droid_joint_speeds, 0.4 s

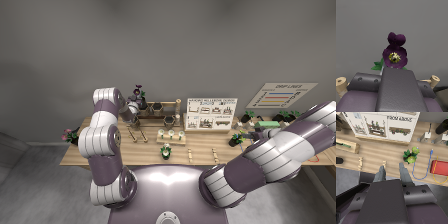R joints 63 40 6 106 -126 -37 52, 350 -511 1154, 47 16 -87, 32 -95 0, 40. L joints 9 40 34 93 -17 -81 2, 641 209 1258, 99 -15 7, -15 -99 -4, 9. Torso joints 939. Base. Head 0 52. Camera 19 -2 1808, 62 0 -79, 0 -100 0

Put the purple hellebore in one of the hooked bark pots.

[0.00, 0.00, 0.00, 0.00, 0.00, 0.00, 0.00, 0.57, -0.01, 0.05, -0.02, -0.06, 0.01, 0.03, 0.01, 1.00, 0.000, 0.000, 0.000, 0.000, 0.00, 0.00]
